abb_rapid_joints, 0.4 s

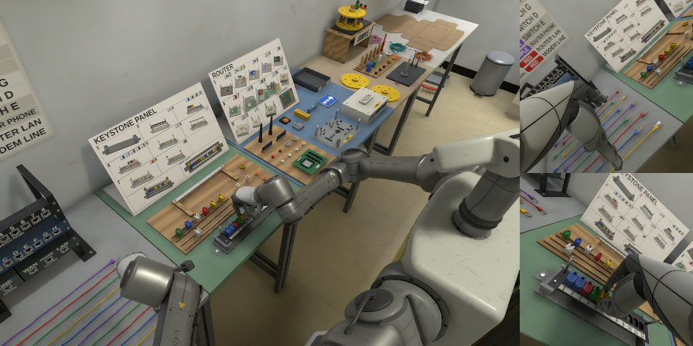R joints 51 25 -68 111 17 -96 84, 596 11 63, 3 0 -100, 100 -2 3, 6, tips 16 34 134, 18 64 135, 7 49 68, -11 46 60. L joints 49 97 -62 130 59 -44 51, 562 397 192, 0 0 -100, -98 21 0, 104, tips 9 10 133, 25 -112 135, 6 -113 135, -11 -113 131. Torso joints 765. Base. Camera 122 562 995, 43 -57 -71, -77 -64 5
T_ROB_R: MoveAbsJ [50.7,24.6,-67.5,111.2,17.5,-95.9,83.9], vmax, fine, tool0;
T_ROB_R: g_MoveTo 6.1;
T_ROB_R: Set_thumb [15.9,34.3,133.7];
T_ROB_R: Set_index [17.7,64.5,135.4];
T_ROB_R: Set_middle [7.4,48.8,67.7];
T_ROB_R: Set_ring [-10.7,46.2,60.3];
T_ROB_L: MoveAbsJ [49.1,96.8,-62.1,129.5,59.4,-44.2,50.7], vmax, fine, tool0;
T_ROB_L: g_MoveTo 103.7;
T_ROB_L: Set_thumb [8.8,10.0,133.1];
T_ROB_L: Set_index [24.9,-112.4,134.9];
T_ROB_L: Set_middle [6.5,-112.6,135.3];
T_ROB_L: Set_ring [-11.4,-113.2,131.3];
Set_torso [764.9];
Set_base [0.0,0.0,0.0];

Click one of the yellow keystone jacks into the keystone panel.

T_ROB_R: MoveAbsJ [49.7,24.4,-68.3,109.5,16.5,-94.0,83.8], vmax, fine, tool0;
T_ROB_R: g_MoveTo 0.0;
T_ROB_R: Set_thumb [19.9,66.2,120.7];
T_ROB_R: Set_index [23.6,31.8,119.0];
T_ROB_R: Set_middle [7.3,48.8,67.6];
T_ROB_R: Set_ring [-10.6,45.8,60.4];
T_ROB_L: MoveAbsJ [49.3,96.4,-62.1,129.1,59.7,-44.4,50.4], vmax, fine, tool0;
T_ROB_L: Set_thumb [8.8,9.9,133.1];
T_ROB_L: Set_index [24.9,-112.5,134.8];
Set_base [0.1,0.0,0.0];
